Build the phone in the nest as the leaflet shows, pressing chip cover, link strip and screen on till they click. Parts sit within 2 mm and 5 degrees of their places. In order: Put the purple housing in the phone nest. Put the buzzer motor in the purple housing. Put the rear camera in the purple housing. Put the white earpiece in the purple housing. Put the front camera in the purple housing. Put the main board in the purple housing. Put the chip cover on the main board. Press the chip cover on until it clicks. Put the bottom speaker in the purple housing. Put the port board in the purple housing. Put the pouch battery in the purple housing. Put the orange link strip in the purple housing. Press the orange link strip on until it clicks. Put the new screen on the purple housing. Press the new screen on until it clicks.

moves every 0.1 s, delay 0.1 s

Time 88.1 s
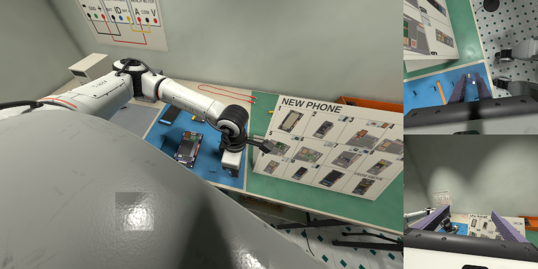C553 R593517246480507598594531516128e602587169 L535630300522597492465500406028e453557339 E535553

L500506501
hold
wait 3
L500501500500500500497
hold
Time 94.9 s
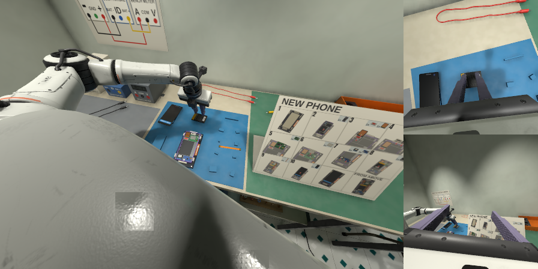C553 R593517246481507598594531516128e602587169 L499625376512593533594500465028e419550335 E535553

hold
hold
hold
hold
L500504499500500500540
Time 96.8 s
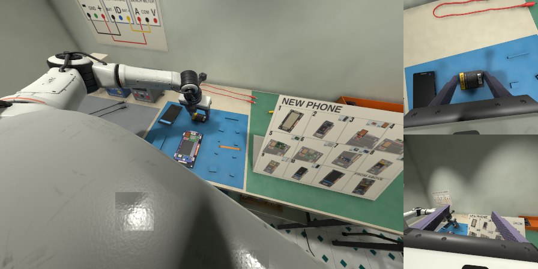C553 R593517246480507598594531516128e602587169 L499631376512593534594500465081e420551335 E535553

hold
L500500500500500500496
hold
L500500500500500500496
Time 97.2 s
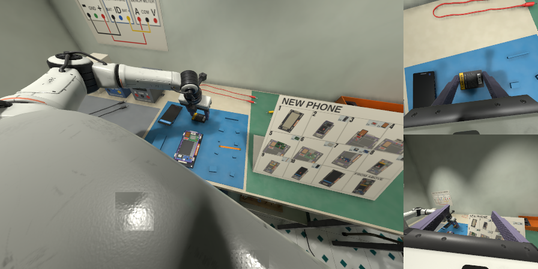C553 R593517246480507598594531516128e602587169 L499631376512593534594500465071e420551335 E535553

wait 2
L500498500
L500491500500500500496
L500482498500502500500
L498478489500510500500
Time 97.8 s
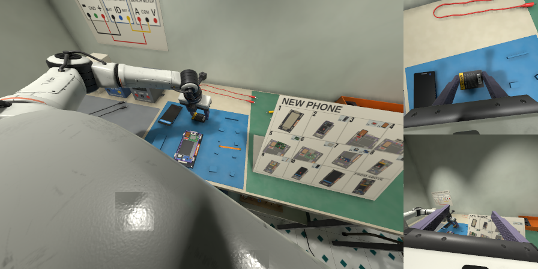C553 R593517246480507598594531516128e602587168 L499628376513593534594500465071e419549334 E535553

L495479479500519500500
L493487469499527500500
L492496462499532500500
L492500460500534500500
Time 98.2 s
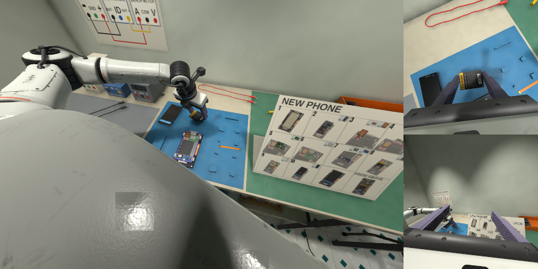C553 R593517246480507598594531516128e602587169 L497621365523593528577500437071e408546329 E535553

L491501459500534500500
L490501459499535500500
L490500459499535500500
L489500459499535500500
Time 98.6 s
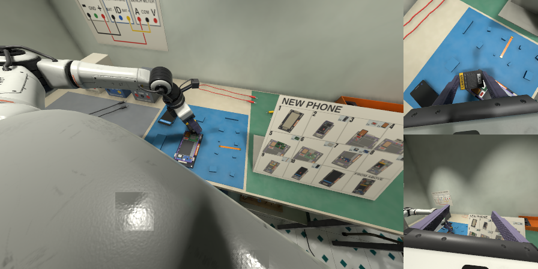C553 R593517246480507598594531516128e602587169 L493621347534593513535501406071e397543321 E535553

L489501459500534500500
L490502462500532500500
L491504467499527501500
L494509480499517501500
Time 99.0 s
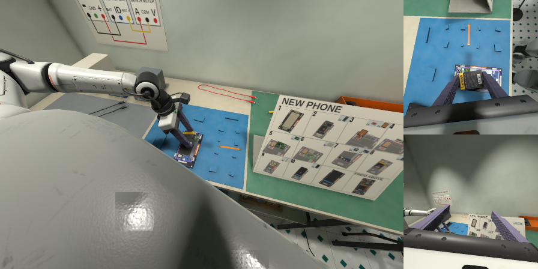C553 R593517246480507598594531516128e602587169 L488622329536593494482501402071e392541317 E535553

L497512491500508500500
L499508497500503500500
L500503500
hold
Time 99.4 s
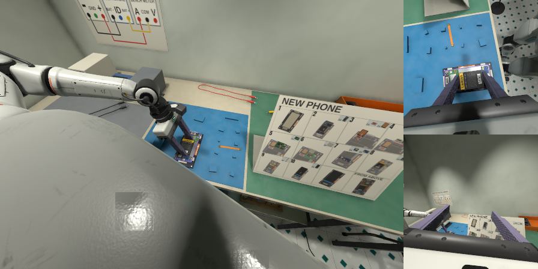C553 R593517246480507598594531516128e602587169 L487625326535593491475500403071e393542317 E535553

hold
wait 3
L499502500500500499500
L499504500
hold
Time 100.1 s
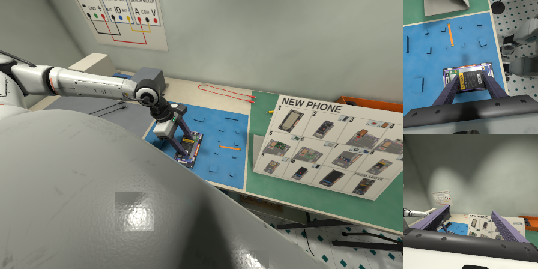C553 R593517246480507598594531516128e602587169 L487626326536593491475500403071e392542317 E535553

hold
L500500500501500500500
hold
L499500500
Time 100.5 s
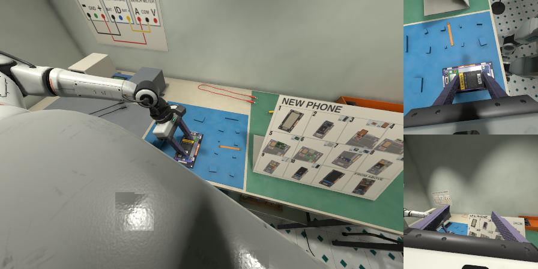C553 R593517246480507598594531516128e602587169 L487627326536593492475501403071e392542317 E535553

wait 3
L500500500500500500510
L500500500500500500506
hold
hold
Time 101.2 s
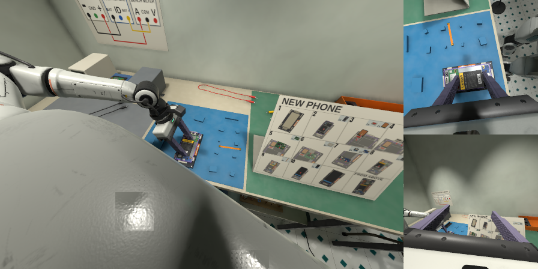C553 R593517246480507598594531516128e602587169 L487627326536593492475501403077e392542317 E535553

hold
hold
L501495500
L502486500
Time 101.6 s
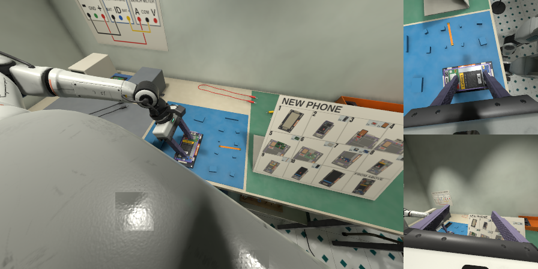C553 R593517246480507598594531516128e602587169 L487626326536593492475501403077e392542316 E535553

L512484501500499501500
L530490502500498502500e527506525
L545497503500498504500e543510537
L551500505501498505500e555511539
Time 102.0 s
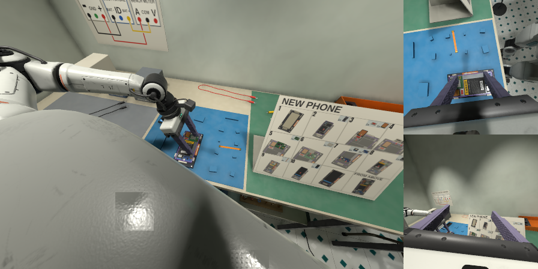C553 R593517246481507598594531516128e602587169 L498622327533594493477501403077e403544326 E535553

L553501504501498504500
L554501504501497504500
L551502503501497504500
L546503503501498503500
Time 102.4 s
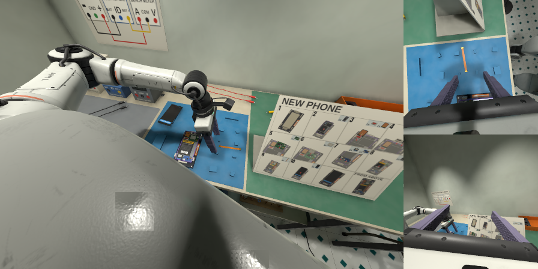C553 R593517246481507598594531516128e602586168 L521622329526596495481500402077e429548338 E535553

L536505503501499502500
L522508502501499501500
L510508501
L503505500
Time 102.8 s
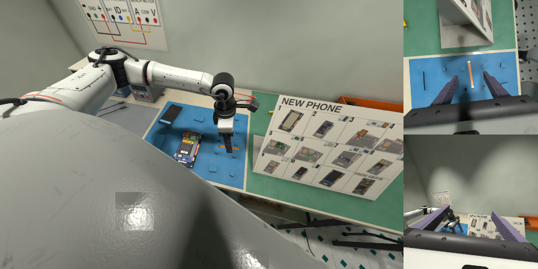C553 R593517246481507598594531516128e602587169 L532625330524597496482500402077e442551340 E535553

L500501500500500500500
hold
hold
hold
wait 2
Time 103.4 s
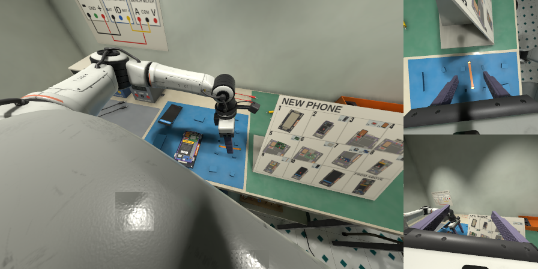C553 R593517246480507598594531516128e602587169 L532625330524597496482500402077e442551340 E535553

L500503500500500500460
L500506500500500500460
L500508500500500500460
L500508500
L500507500
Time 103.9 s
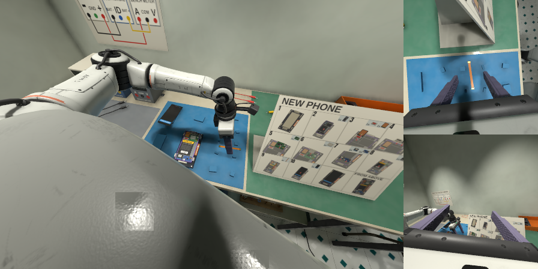C553 R593517246480507598594531516128e602587169 L532628330524597496482500402060e442552340 E535553

L500507500500500500460
L500508500500500500479
L500509500
L500508500
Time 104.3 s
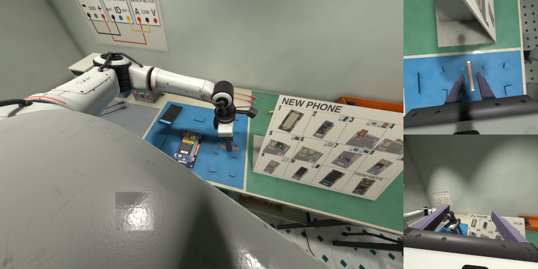C553 R593517246480507598594531516128e602587169 L532631330524597496482500402027e443554340 E535553

L500507500
L499505500
hold
hold
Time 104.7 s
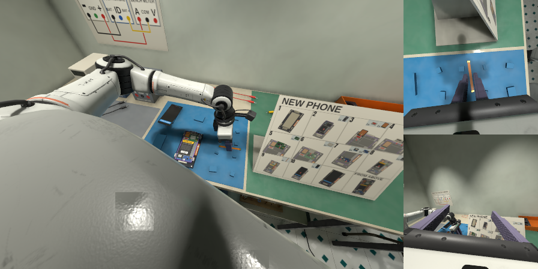C553 R593517246480507598594531516128e602587169 L533634330524597496482500402018e443555339 E535553

hold
hold
L499501500500500500497
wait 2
L500501500500500500497
hold
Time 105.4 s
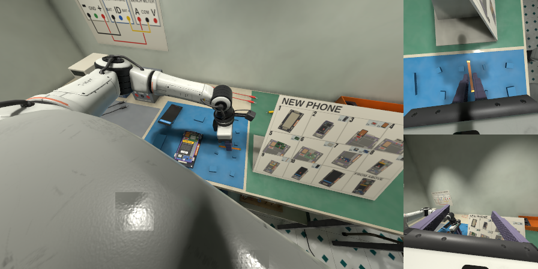C553 R593517246480507598594531516128e602587169 L532633330524597496482500402013e442555339 E535553

L500501500500500500497
hold
L500501501500500500497
hold
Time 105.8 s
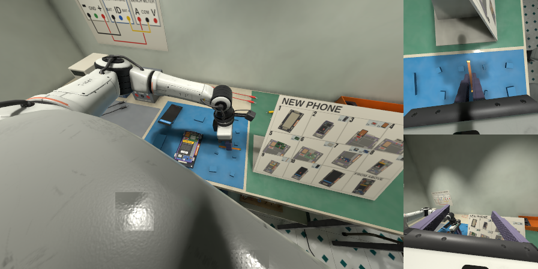C553 R593517246480507598594531516128e602587169 L532633330524597496482500402006e442555339 E535553

hold
L500496500
L500487500
L498477500500496500500
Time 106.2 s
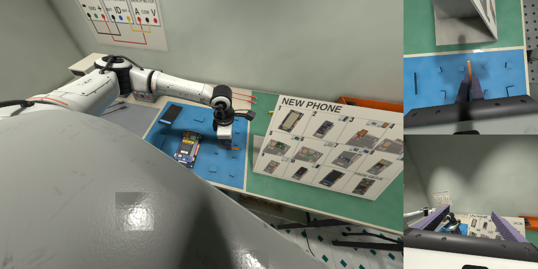C553 R593517246480507598594531516128e602587168 L532632330524597496482500402007e442554339 E535553

L492470499500489500500e490483502
L483475498500481500500
L474488497500472500500
L469498497500466500500
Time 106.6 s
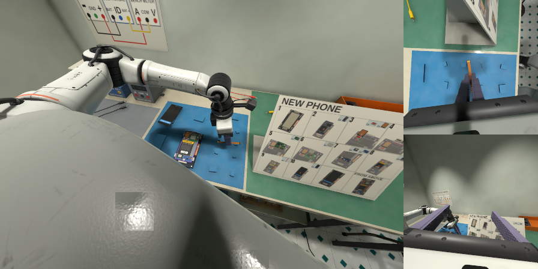C553 R593517246480507598594531516128e602587169 L527622329525597501504500400007e435549339 E535553

L468500497500464500500
L467501496500464501500
L467501496499464501500
L467501496499464500500
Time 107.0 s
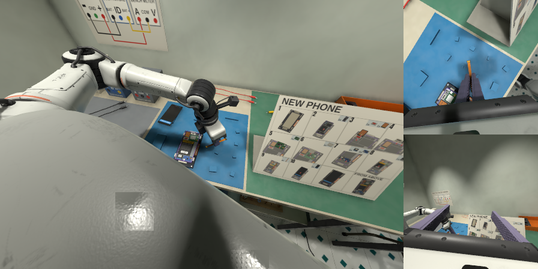C553 R593517246480507598594531516128e602587169 L512622328520597514555500416007e425550337 E535553

L466500496500464500500
L467500496500465501500e489499496
L470500496500468501500
L477504497500475500500
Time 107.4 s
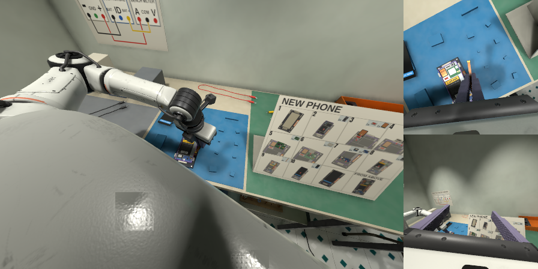C553 R593517246480507598594531516128e602587169 L497622326510597523592500461007e419550334 E535553

L486510498500485500500
L494510499500493501500
hold
L500502499
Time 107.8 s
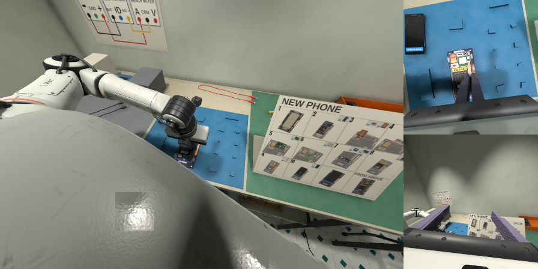C553 R593517246480507598594531516128e602587169 L493625325506597524597500475007e418552334 E535553

hold
L500500500
hold
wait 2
L500502500
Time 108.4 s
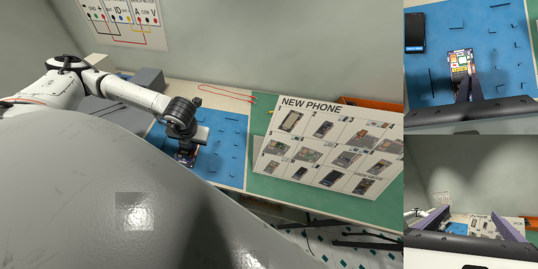C553 R593517246480507598594531516128e602587169 L493625325506597524597500475007e418552334 E535553

L500504500499500500500
L500504500
L500503500
hold
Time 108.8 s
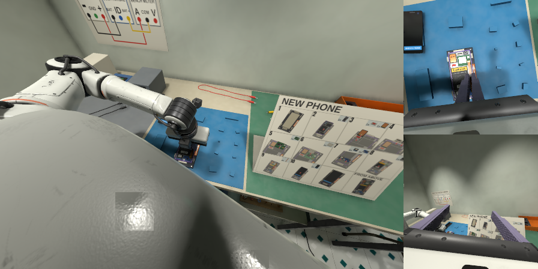C553 R593517246480507598594531516128e602587169 L493627325506597523597500475007e418552334 E535553

L500501500
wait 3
L500500500500500500507
hold
hold
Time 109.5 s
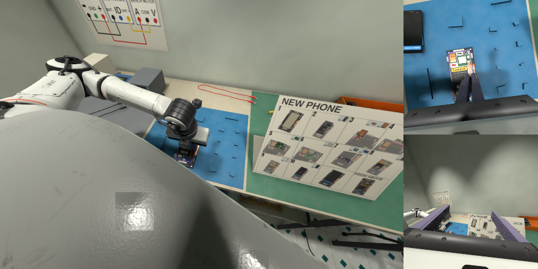C553 R593517246480507598594531516128e602587169 L493627325506597523597500475013e418552333 E535553

hold
L500498500
L500495500
L500494500
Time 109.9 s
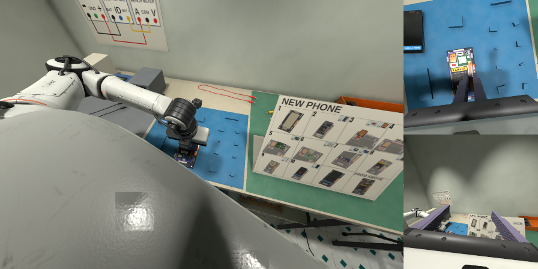C553 R593517246480507598594531516128e602587169 L493626325506597523597500475014e418552333 E535553

hold
hold
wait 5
L506501503
L511502506
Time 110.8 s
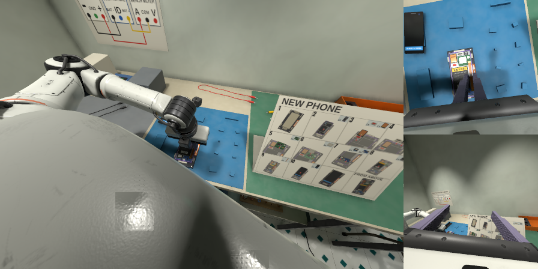C553 R593517246480507598594531516128e602587169 L493625325506597523597500475014e419552334 E535553

L510504505
L505506503
L502507502
L501506501
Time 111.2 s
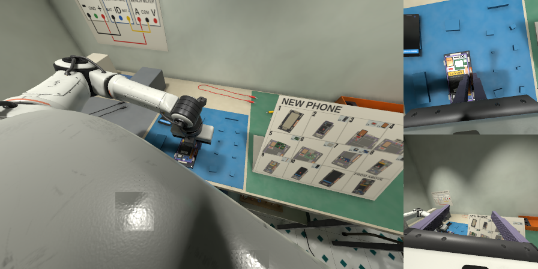C553 R593517246480507598594531516128e602587169 L496627327506597523597500475014e422553335 E535553

L500507501
L500509501
hold
L500508501
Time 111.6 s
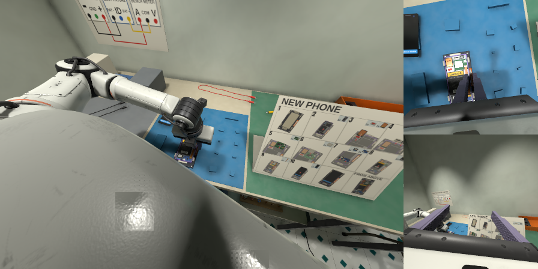C553 R593517246480507598594531516128e602587169 L497628328505597524597501475014e422554335 E535553

hold
L500507501
L500502500
L500497500
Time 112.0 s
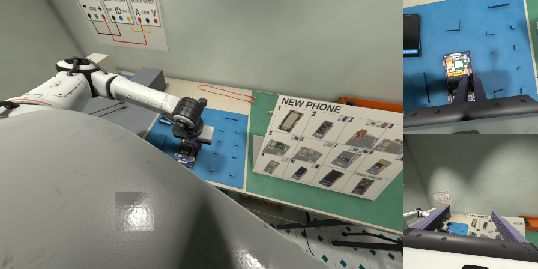C553 R593517246480507598594531516128e602587169 L496628327505597523597501475014e422554335 E535553

L500490500
L500486499
L500491500
hold
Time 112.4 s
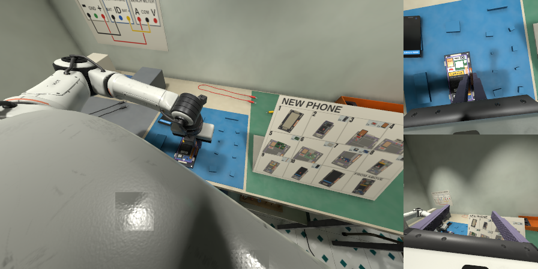C553 R593517246480507598594531516128e602587169 L497624327506597523597500475014e421552335 E535553

hold
hold
hold
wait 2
L496496506500500500540
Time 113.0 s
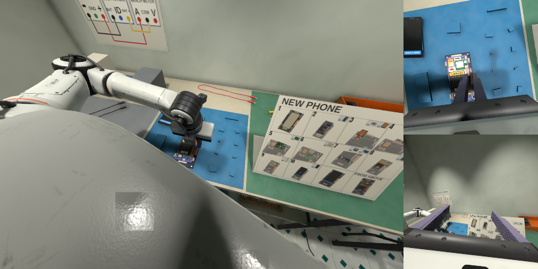C553 R593517246480507598594531516128e602587169 L496624327506597523597500475014e421552335 E535553

L490492514501501500540
L482494527501502499540
L476498538502502499540e465486484
L472500545502503500540e464485482
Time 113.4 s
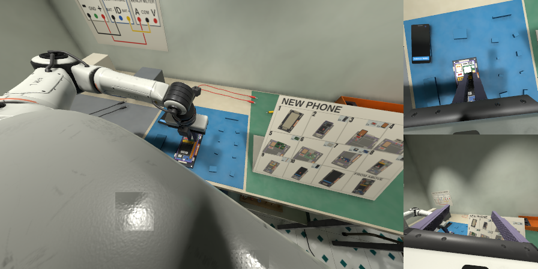C553 R593517246480507598594531517128e602587169 L488622341507597525596500472048e410548330 E535553

L470500547502503500540e468487481
L469501548502503499525
L469500548503503499500
L469500548503503499500
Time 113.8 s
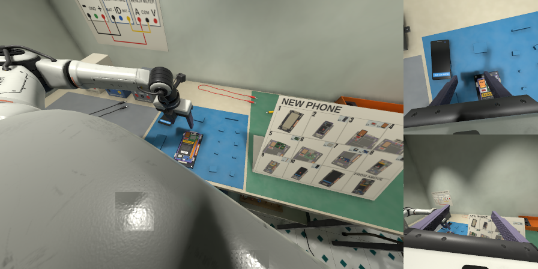C553 R593517246480507598594531516128e602587169 L476622359509596527595500468080e398543322 E535553

L470501547503503499500
L471502544503503500500
L475503539502503500500
L483506527502502499500
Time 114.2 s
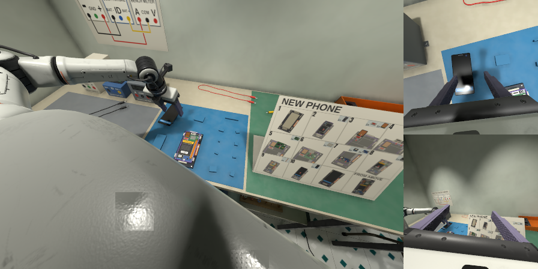C553 R593517246480507598594531516128e602587169 L462623380512595530593500463080e394542319 E535553

L490508515
L496506506
hold
hold
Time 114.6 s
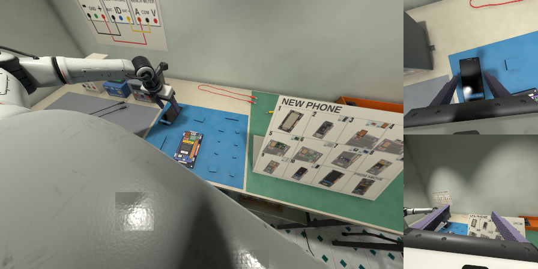C553 R593517246480507598594531516128e602587169 L461625383512594530593500463080e394542319 E535553

hold
hold
L500500500
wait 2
L500508499
L500515499
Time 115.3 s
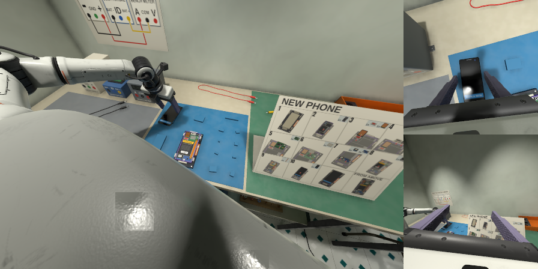C553 R593517246480507598594531516128e602587169 L461627382512594531593500463080e394542319 E535553

L500516499
L500512500
L500507500
hold
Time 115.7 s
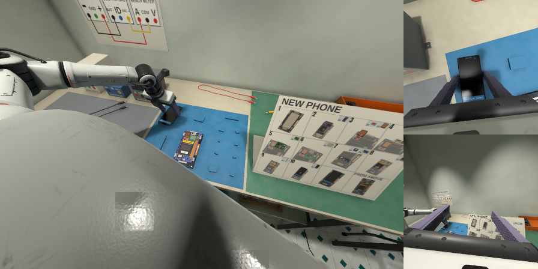C553 R593517246480507598594531516128e602587169 L461632382512594531593500463080e395544320 E535553

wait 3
L500499500500500500495
hold
L500500500
hold
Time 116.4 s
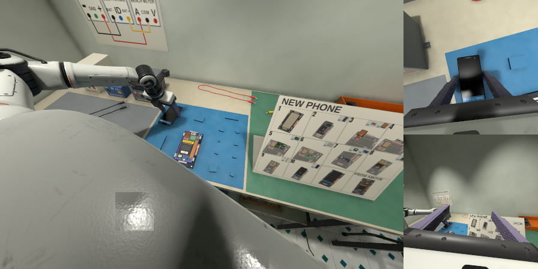C553 R593517246480507598594531516128e602587169 L461632382512594531593500463079e395543320 E535553

L500500500500500500495
L500500500
L500500500500500500495
hold
L500495500
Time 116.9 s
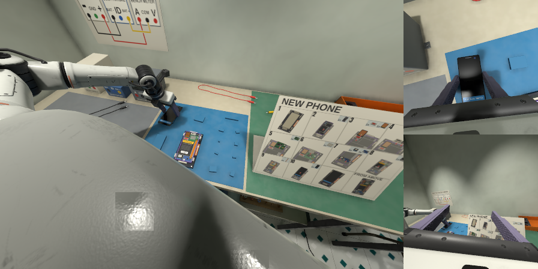C553 R593517246480507598594531516128e602587169 L461632382512594531593500463071e395543320 E535553

L500485500
L504478493
L511477479499499500500
L518483466500497500500
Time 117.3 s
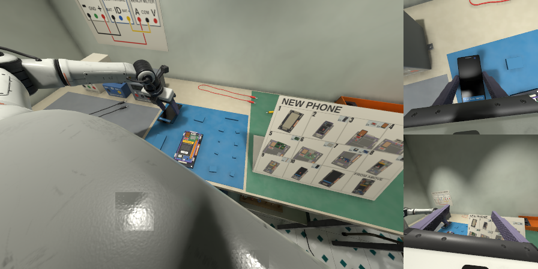C553 R593517246480507598594531516128e602587169 L462625380512594531593500463071e394542318 E535553

L522492456500497500500
L526499452500497500500
L527501450499496500500
L526501450499496500500e515504514
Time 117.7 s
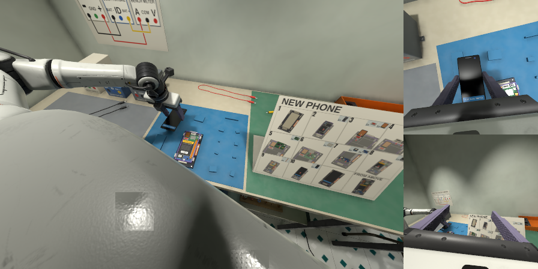C553 R593517246480507598594531516128e602587169 L472622360511594532595500468071e395543319 E535553

L526500450499497500500e521506517
L526500452500497500500
L523502455499497500500
L517505466499497500500
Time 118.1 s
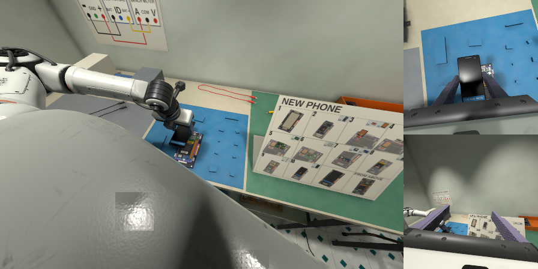C553 R593517246480507598594531516128e602587169 L485622337509594532596500474071e406547327 E535553

L510511481
L504511492
hold
L500501500
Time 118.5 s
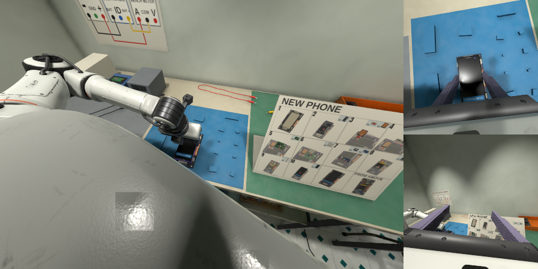C553 R593517246480507598594531516128e602587169 L487625331508594532597500475071e410550330 E535553

hold
hold
L500500500
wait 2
L500503500
L500505500500500501500
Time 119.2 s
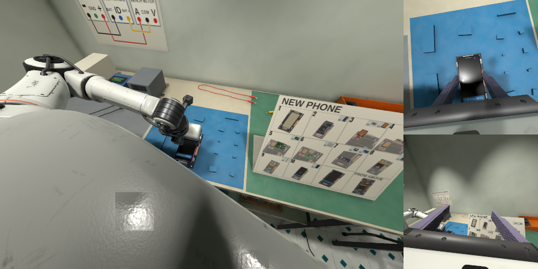C553 R593517246480507598594531516128e602587169 L487626331508594532597500475071e410551330 E535553

hold
hold
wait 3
L500500500501500500510
L500500500501500500508
